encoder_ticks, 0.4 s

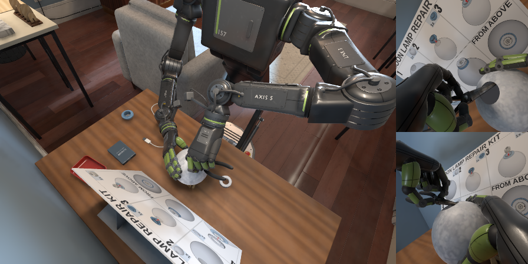R joints 15 10 -39 83 -62 21 141, 468 106 87, 1 97 -25, 91 10 41, 96, tips -3 -6 121, 24 123 115, 4 123 122, -14 119 117, -29 108 99. L joints 96 38 -110 117 44 -82 86, 489 162 152, 5 24 -97, -100 -3 -6, 5, tips 18 -32 106, 18 -60 108, 6 -45 63, -10 -43 56, -22 -42 51. Torso joints 408. Base. Camera 737 298 699, -50 -33 -80, -60 80 5
2221,2165,1607,2991,1347,2285,3652,96,-3,-6,121,24,123,115,4,123,122,-14,119,117,-29,108,99,3141,2478,793,3383,2551,1115,3028,5,18,-32,106,18,-60,108,6,-45,63,-10,-43,56,-22,-42,51,408,0,0,2048

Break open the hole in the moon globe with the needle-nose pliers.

2220,2165,1608,2992,1343,2283,3656,96,-5,13,124,22,119,117,3,116,125,-13,113,120,-29,109,99,3177,2394,776,3358,2589,997,2993,0,19,-48,98,22,-42,96,6,-45,63,-10,-43,55,-21,-41,51,405,0,0,2048
